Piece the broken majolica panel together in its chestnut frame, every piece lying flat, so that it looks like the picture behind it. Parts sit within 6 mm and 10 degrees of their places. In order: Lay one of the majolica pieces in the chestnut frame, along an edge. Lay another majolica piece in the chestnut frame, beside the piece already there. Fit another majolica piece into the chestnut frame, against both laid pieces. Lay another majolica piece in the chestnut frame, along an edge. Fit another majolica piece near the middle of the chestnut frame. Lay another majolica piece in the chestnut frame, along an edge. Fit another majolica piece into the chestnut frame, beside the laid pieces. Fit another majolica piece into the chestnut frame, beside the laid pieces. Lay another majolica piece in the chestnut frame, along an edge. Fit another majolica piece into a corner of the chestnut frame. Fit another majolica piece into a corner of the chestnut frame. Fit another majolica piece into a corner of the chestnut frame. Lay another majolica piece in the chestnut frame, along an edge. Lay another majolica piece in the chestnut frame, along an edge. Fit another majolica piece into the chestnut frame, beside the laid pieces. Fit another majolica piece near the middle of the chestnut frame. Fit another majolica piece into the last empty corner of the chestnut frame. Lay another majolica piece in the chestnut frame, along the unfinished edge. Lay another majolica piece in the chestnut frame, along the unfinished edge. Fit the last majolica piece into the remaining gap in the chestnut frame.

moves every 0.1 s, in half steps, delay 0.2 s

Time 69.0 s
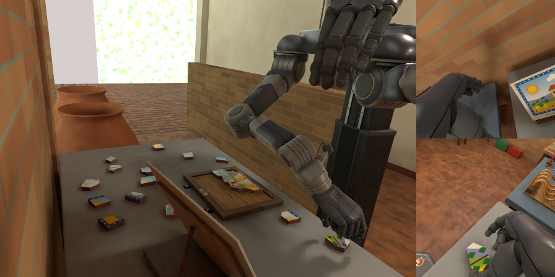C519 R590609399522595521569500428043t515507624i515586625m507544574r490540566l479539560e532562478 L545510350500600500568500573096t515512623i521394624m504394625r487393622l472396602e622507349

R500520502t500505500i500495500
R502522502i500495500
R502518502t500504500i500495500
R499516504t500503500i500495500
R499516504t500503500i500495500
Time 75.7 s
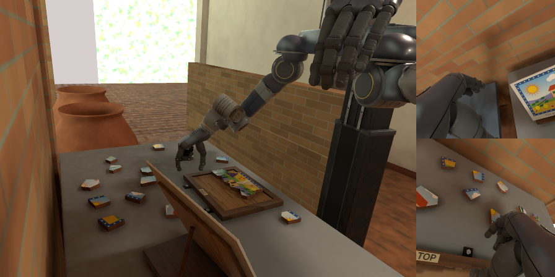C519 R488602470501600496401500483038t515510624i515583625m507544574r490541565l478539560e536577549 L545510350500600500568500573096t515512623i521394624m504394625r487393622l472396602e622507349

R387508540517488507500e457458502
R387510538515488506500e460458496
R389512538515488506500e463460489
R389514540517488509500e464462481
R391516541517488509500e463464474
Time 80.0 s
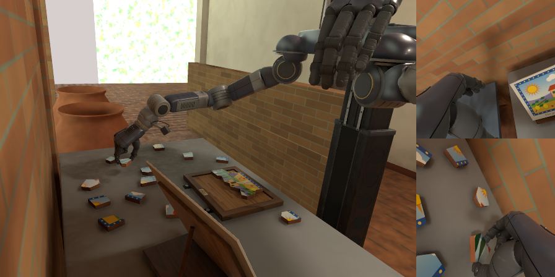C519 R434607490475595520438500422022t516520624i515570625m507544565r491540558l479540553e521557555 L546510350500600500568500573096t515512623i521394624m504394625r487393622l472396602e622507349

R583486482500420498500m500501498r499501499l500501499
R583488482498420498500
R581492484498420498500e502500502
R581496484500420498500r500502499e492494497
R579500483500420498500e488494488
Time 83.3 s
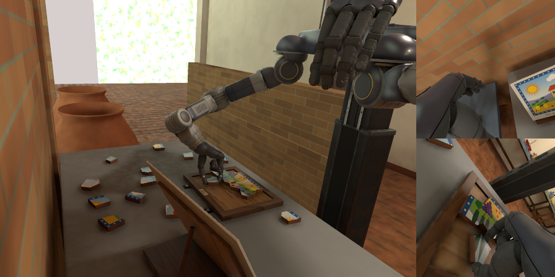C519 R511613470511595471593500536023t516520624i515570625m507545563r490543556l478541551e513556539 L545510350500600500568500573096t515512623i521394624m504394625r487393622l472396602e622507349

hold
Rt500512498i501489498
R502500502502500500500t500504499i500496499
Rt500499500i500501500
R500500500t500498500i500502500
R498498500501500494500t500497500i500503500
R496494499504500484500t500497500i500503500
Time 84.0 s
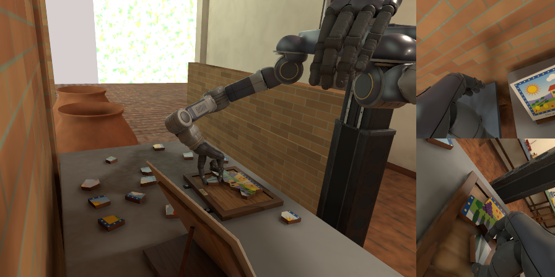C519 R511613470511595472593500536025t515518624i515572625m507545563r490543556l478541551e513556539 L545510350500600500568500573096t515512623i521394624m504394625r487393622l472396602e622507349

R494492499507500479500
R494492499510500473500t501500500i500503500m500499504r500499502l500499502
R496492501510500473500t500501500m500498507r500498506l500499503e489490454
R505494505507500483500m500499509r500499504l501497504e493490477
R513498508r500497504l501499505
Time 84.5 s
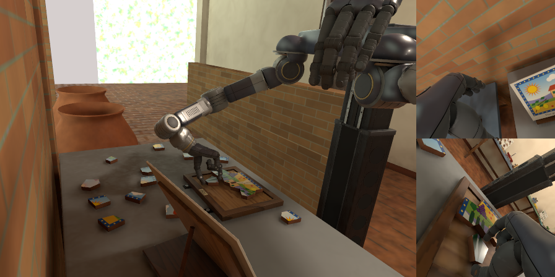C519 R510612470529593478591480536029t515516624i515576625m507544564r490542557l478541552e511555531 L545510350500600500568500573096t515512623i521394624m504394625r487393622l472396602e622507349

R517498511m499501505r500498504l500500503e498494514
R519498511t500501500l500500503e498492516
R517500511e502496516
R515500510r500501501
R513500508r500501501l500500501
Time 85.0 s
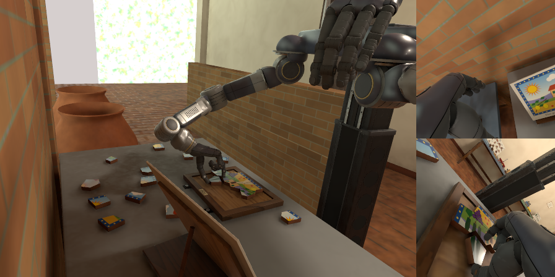C519 R514611472533592480590475535029t515517624i515577625m506544574r490539564l478539558e511553532 L545510350500600500568500573096t515512623i521394624m504394625r487393622l472396602e622507349

R509500505
R505500505
Rr500500501
hold
hold
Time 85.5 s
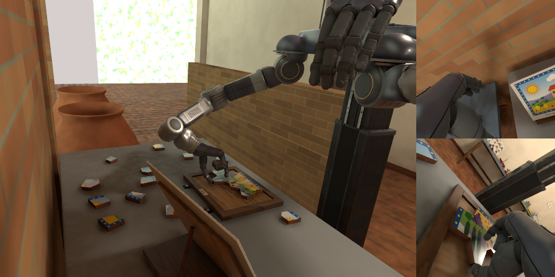C519 R516611473533592480590475535029t515517624i515577625m506544574r490540565l478539559e511554534 L545510350500600500568500573096t515512623i521394624m504394625r487393622l472396602e622507349

R500492500t500493500i500506500
R498484502t500492500e492482501
R497474510502500502500t500493500e486466510
R491466523505500505500t500498500e486460516
R478470551511500510500e485446530
R464478580518502517500e487430545
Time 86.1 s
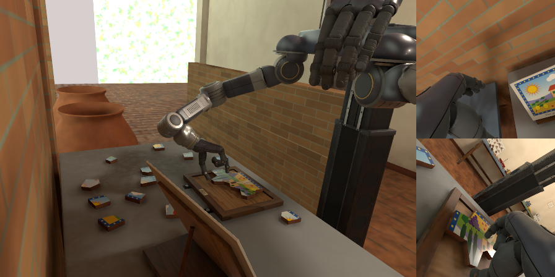C519 R515607474532593481591476535039t515510624i515583625m506544574r490540566l478539559e510550535 L545510350500600500568500573096t515512623i521394624m504394625r487393622l472396602e622507349

R458484597523502520500l501500501e493432546
R455488603525502522500e500444542
R452498604525502522500e506458541
R452506604527502520500e507468533
R455510603527504520500e508478527
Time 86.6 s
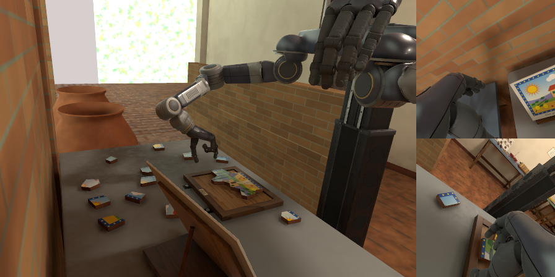C519 R502603501513599501595487529038t515510624i515583625m506544574r490540566l479539560e508532549 L545510350500600500568500573096t515512623i521394624m504394625r487393622l472396602e622507349

R455514601527506520500e508482525
R456520595526506518500e506488515
R461520585524504516500e503492508
R473514563518502513500
R482508540511502510500
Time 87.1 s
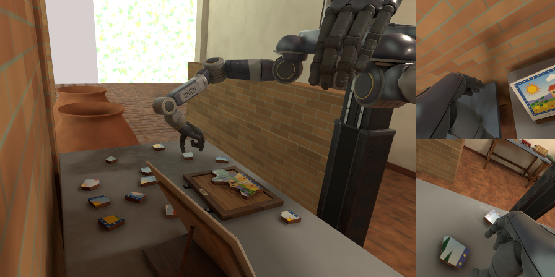C519 R489607526498597523597496523038t515510624i515583625m506544574r490540566l479539560e510528555 L545509350500600500568500573096t515512623i521394624m504394625r487393622l472396602e622507349

R491502519505502505500
hold
hold
R502500500
hold
R502506500t500505500i500495500
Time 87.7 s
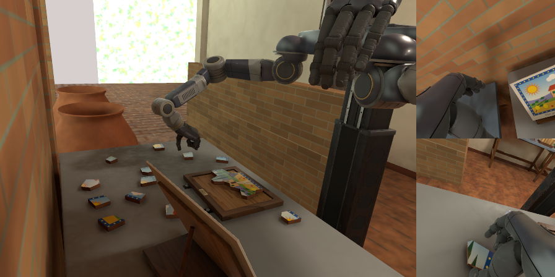C519 R486609533494595530598500521038t515510624i515583625m506544574r490540566l479539560e511527556 L545510350500600500568500573096t515512623i521394624m504394625r487393622l472396602e622507349

R504514501
R504520501i500495500
R502522500t500504500i500495500
R502518500t500504500i500495500
R502516500i500495500
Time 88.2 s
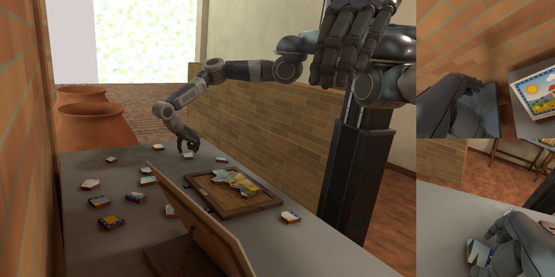C519 R486613533494595530598500521031t515515624i515577625m506544574r490540566l479539560e510530555 L545510350500600500568500573096t515512623i521394624m504394625r487393622l472396602e622507349

R502514500t500504500i500494500
R502510500t500504500i500494500
R500506500t500504500i500499500
Ri500496499
Rt500508499i501490498m500500498r500500498l500500498
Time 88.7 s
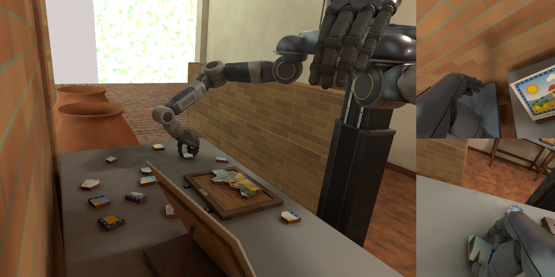C519 R486616533494595530598500521024t515519625i515573626m506544574r490540566l479539560e510532554 L545510350500600500568500573096t515512623i521394624m504394625r487393622l472396602e622507349

Rt501512497i502484496m500500497r500500497l500500497
Rt501513497
Rt501515497i502484497m500500497r500500497l501500497
R502486500500502500500m500500497r500500497
R504464499500506500500m500500497l501501498e499478506
R506458487500524502500m500500497r500500497l500500498e501478506
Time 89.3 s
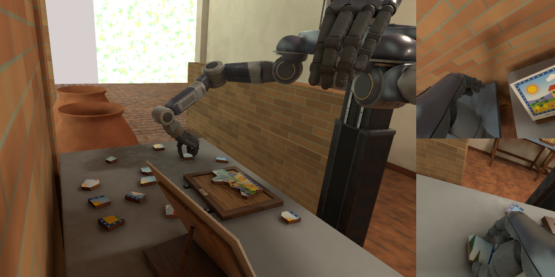C519 R486616533494595530598500521023t515520624i515571625m506544570r490540562l479539556e510532554 L545510350500600500568500573096t515512623i521394624m504394625r487393622l472396602e622507349

R511466467500550502500e502498502
R513478453500570500500m500500497r500500497l500500498e502514500
R513482449500578498500e509520509
R515482450498580500500m500500497r499501498l500501498e513514522
R517484450498580502500e519512533
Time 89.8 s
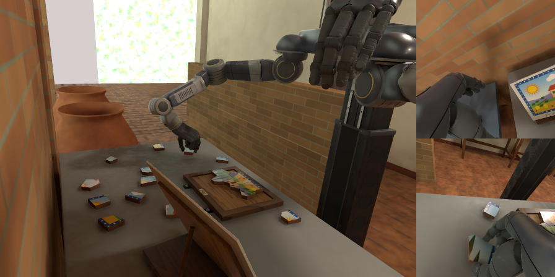C519 R488608526503595531599501487023t515520624i515571626m506544566r491540559l479539554e511530556 L545510350500600500568500573096t515512623i521394624m504394625r487393622l472396602e622507349

R517486450500580500500e528512541
R517490452500582500500m500501499r500502499l500501499e535514548
R517494452498582500500e543516553
R517496450498580502500e547514553
R517498452500580502500e553512554
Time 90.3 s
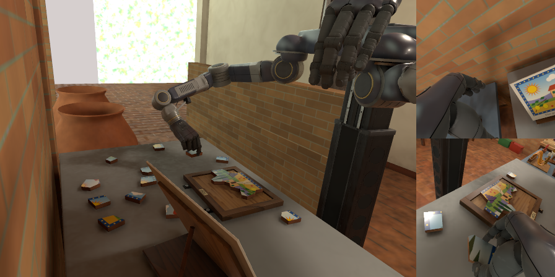C519 R493604512524595520562501422023t515520624i515571626m506544563r490541557l479541552e517534565 L545510350500600500568500573096t515512623i521394624m504394625r487393622l472396602e622507349

R519502452500580502500e555510551
R519504450498580502500e554504546
R521506451498582502500e547492539
R520506457500574502500e530480527
R515504464500558502500e510468514
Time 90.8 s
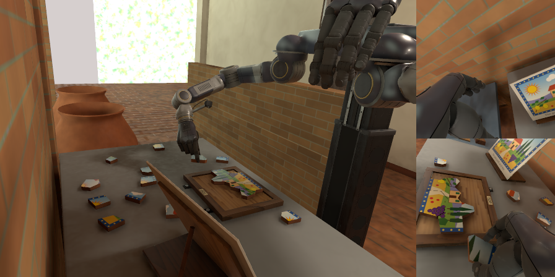C519 R498605496531595495483501401023t515520624i515571626m506545563r490542556l478541551e534535581 L545510350500600500568500573096t515512623i521394624m504394625r487393622l472396602e622507349

R512506471500548502500e488448500
R512506473500544502500e466420485
R511504477500538502500e459424474
R513502482498530500500e478466485
R515502482496526497500e502524502 Le496500499
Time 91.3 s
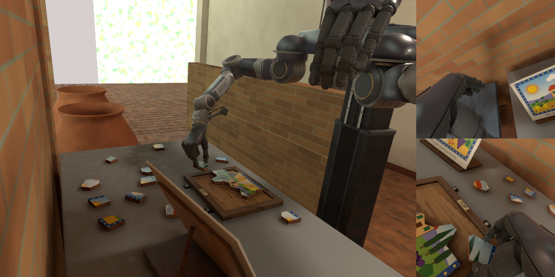C519 R501606487524595483440501420023t515520624i515571626m506545563r490542556l478541551e531523581 L545510350500600500568500573096t515512623i521394624m504394625r487393622l472396602e622507349

R512502484498526500500
R506502485500526502500
R504502486500528502500
R506502485500528500500
R506502487500522500500
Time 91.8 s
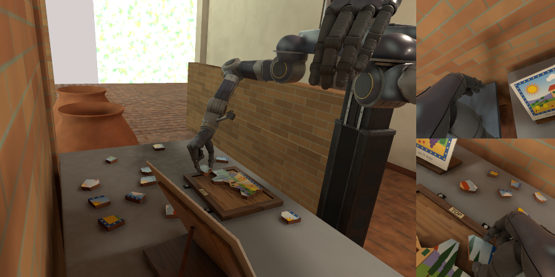C519 R503607481519595476421500438023t515520624i515571626m506545563r490542556l478541551e534532582 L545510350500600500568500573096t515512623i521394624m504394625r487393622l472396602e622507349

hold
R502500498502502500500
hold
R502498502500500500500
R500502502500502500500
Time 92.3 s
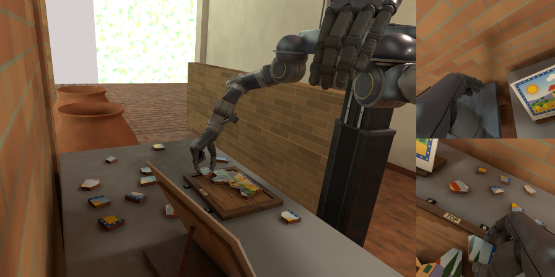C519 R504608479515595473413500451023t515520624i515571626m506545563r490542556l478541551e539546581 L545510350500600500568500573096t515512623i521394624m504394625r487393622l472396602e622507349

R500512502500504500500
R500518500
R500518500
R500516502
R500514502500502502500
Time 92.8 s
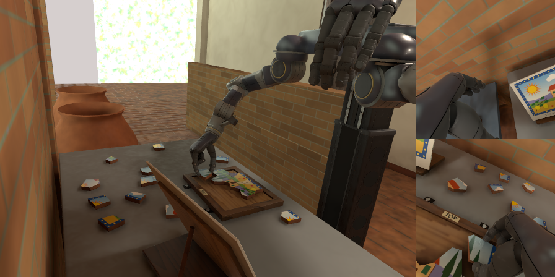C519 R503611478515595473412500453023t515520624i515571626m506545563r490542556l478541551e540550580 L545510350500600500568500573096t515512623i521394624m504394625r487393622l472396602e622507349

R502508502
hold
hold
hold
R502500500498500498500t501508499i501492499
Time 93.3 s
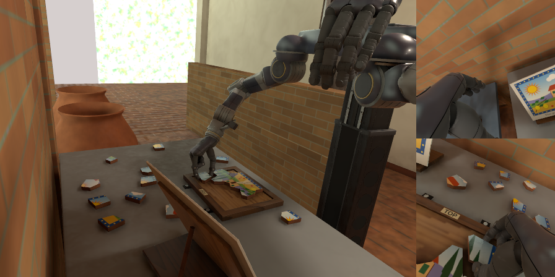C519 R503613479514595473411499454023t515520624i515571626m506545563r490542556l478541551e542551580 L545510350500600500568500573096t515512623i521394624m504394625r487393622l472396602e622507349

Rt499500500i500500501
Rt500498500i500501500
R502498500502500498500t500497500i500503500
R500496500507500491500t500496500i500503499
R500490500508500485500i500503500
R498488498509500483500t500499500i500504500m500499502r500499502l500499501e450456485
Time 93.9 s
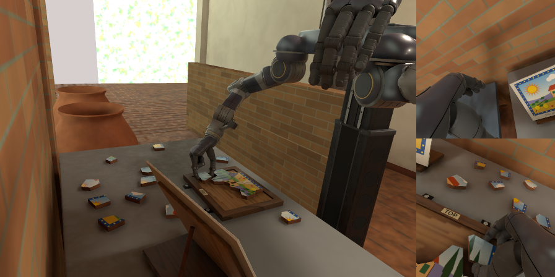C519 R503613479515595473411501454026t515518624i515573626m506545563r490542556l478541551e541551580 L545510350500600500568500573096t515512623i521394624m504394625r487393622l472396602e622507349

R500488498509500483500t500501500i500502500m500499506r500500504l500499503e454458483
R508490503506500489500r500499503
R513496508m500500506r500499506l501499505
R517498511t500501500m500500506r500499505
R519500511l500500503
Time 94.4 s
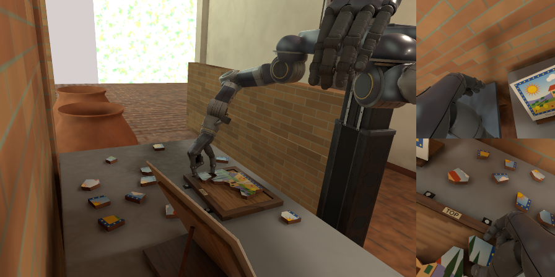C519 R504611479528594480413517454029t515516624i515577626m506544568r490542559l478540554e531542577 L545510350500600500568500573096t515512623i521394624m504394625r487393622l472396602e622507349

R517500511r500500502l500500502
R515500508r500500502
R513500508
R509500505l500500501
hold
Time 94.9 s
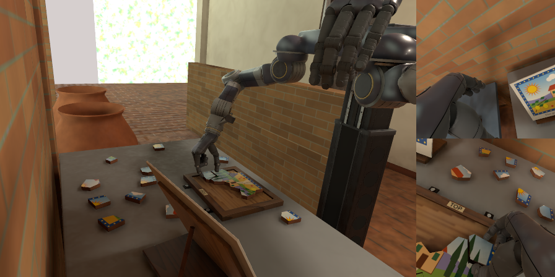C519 R508611481528594480413517454029t515517624i515577626m506544573r490540565l478539558e535542580 L545510350500600500568500573096t515512623i521394624m504394625r487393622l472396602e622507349

hold
R502498502
Ri500499499
Rt500496500i499503499
R500494500t500495500i499505499
R500486500i500505500m500500501
R503478507502508502500
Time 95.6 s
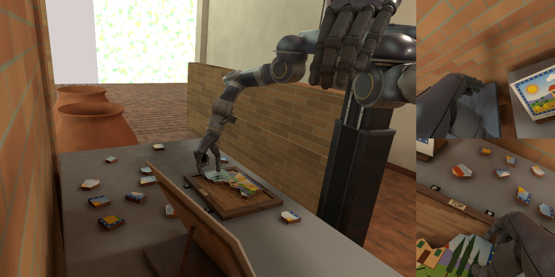C519 R509610482528594480413517454031t515515624i515578625m506544573r490540566l478539559e535542580 L545510350500600500568500573096t515512623i521394624m504394625r487393622l472396602e622507349

R508472517505518505500
R515478535511538506500
R519488547515556508500e526538500
R520492554519566509500
R520492555521568507500
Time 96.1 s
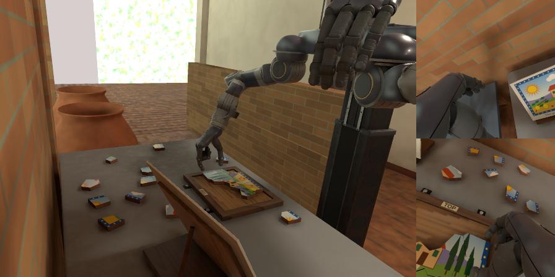C519 R510605487521596481404516475036t515512624i515582625m506544574r490540566l478539559e540546582 L545510350500600500568500573096t515512623i521394624m504394625r487393622l472396602e622507349

R518494555524570503500
R518498555524570501500
R517502549523562497500e481548453
R516504543521554495500e479534461
R516508543519554493500e440472469
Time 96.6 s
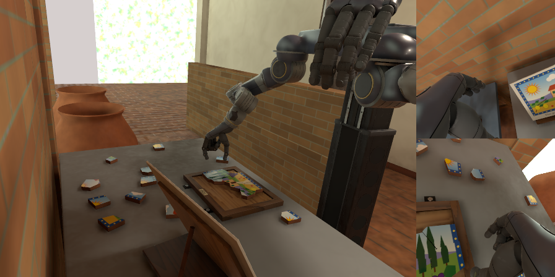C519 R515604502507599491409510540036t515512624i515582625m506544574r490540566l478539559e539560572 L545510350500600500568500573096t515512623i521394624m504394625r487393622l472396602e622507349

R515510547520560491500e401408475
R512508554520566489500e410396477
R514508557518570485500e451426489
R516510557517570482500e480452501
R514512555513566482500e492458511
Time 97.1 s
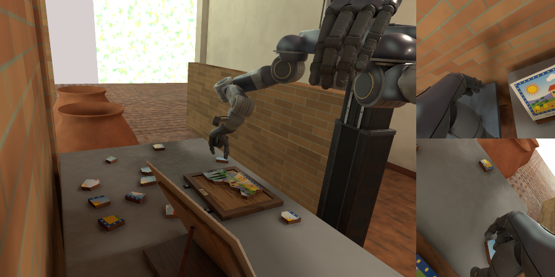C519 R518606514512599502440505580036t515512624i515582625m506544574r490540566l478539559e524547567 L545510350500600500568500573096t515512623i521394624m504394625r487393622l472396602e622507349

R513512550509560481500e498454516
R508510540506546485500e498458512
R506506527503530490500e499468508
R504502513501514494500e499484504
R501500504500504498500
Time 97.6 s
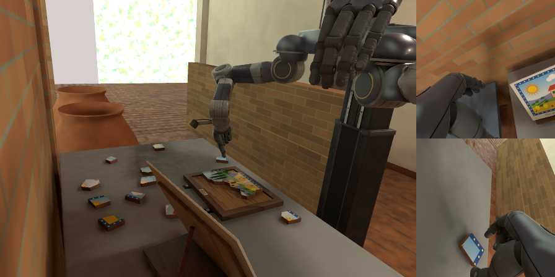C519 R522609528529596501496500600036t515512624i515582625m506544574r490540566l478539559e521533570 L545510350500600500568500573096t515512623i521394624m504394625r487393622l472396602e622507349

hold
R502500500
hold
Rt500502500i500499500
R502506500t500506500i500495500
R502516500e493498493
R502520502t500505500i500495500e488492486
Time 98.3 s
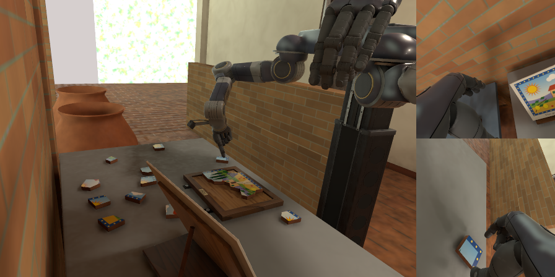C519 R522609528531595500500500600035t515513624i515582625m506544574r490540566l478539559e521533570 L545510350500600500568500573096t515512623i521394624m504394625r487393622l472396602e622507349

R500520502t500504500i500495500e488492486
R502518500t500503500e492498489
R502516500t500503500i500496500
R502512502t500504500i500496500
R502510502t500504500i500496500
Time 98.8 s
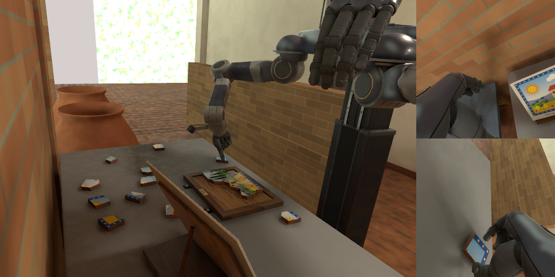C519 R523614528531595500500500600024t515520624i515574625m506544574r490540566l478539559e519532568 L545510350500600500568500573096t515512623i521394624m504394625r487393622l472396602e622507349

R502506500t500499500i500496500
Rt500504499
Rt501509498i501492498m500500497r500500498l501500499
Rt501515497i501488497r500500497l501500497
Ri501487497m500500497
